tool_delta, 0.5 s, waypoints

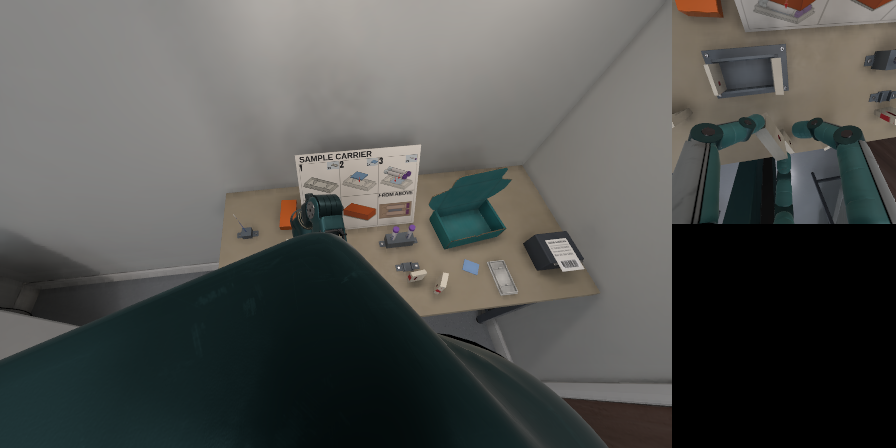R -57 738 352, 13 99 -3, 87 -13 -47, 44, tips 0 -35 152, 17 10 148, -31 18 152. Base. Head 64 60. Camera 1690, 0 87 50, 100 0 0

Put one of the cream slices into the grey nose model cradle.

R509407527503505550485t500511497i500500500m515491495 B500500500
